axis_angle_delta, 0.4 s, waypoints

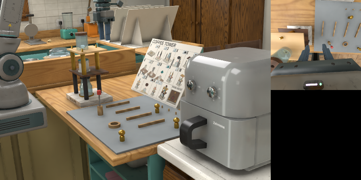R 506 15 1214, 0 1 -100, 13 -99 -1, 40. Base. Camera -154 -1482 1422, 46 85 -27, 87 -48 -5

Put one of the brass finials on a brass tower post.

position: 5.2 -11.1 -10.4; rotation: -0.03 0.00 -1.00 13.4
base: 0.0 0.0 0.0
